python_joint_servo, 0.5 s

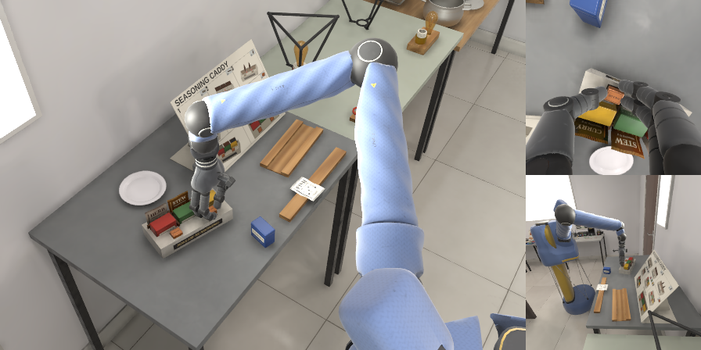R joints -14 114 2 111 -70 20 51, 553 -651 80, -4 4 -100, 40 92 2, 20, tips 0 -22 176, 15 17 176, -15 24 178. Torso joints 608. Base. Camera 217 375 1333, 12 -68 -72, -98 -18 0
arm.servo_j([-0.240, 1.998, 0.034, 1.946, -1.224, 0.352, 0.892])
arm.gripper.move(0.020)
arm.move_thumb(0.000, -0.022, 0.176)
arm.move_index(0.015, 0.017, 0.176)
arm.move_middle(-0.015, 0.024, 0.178)
torso.move(0.608)
base.move(0.000, 0.000, 0.000)

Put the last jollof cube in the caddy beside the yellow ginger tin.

arm.servo_j([-0.322, 2.025, 0.049, 1.875, -1.202, 0.454, 0.832])
arm.gripper.move(0.005)
arm.move_thumb(0.000, -0.017, 0.174)
arm.move_middle(-0.015, 0.016, 0.176)
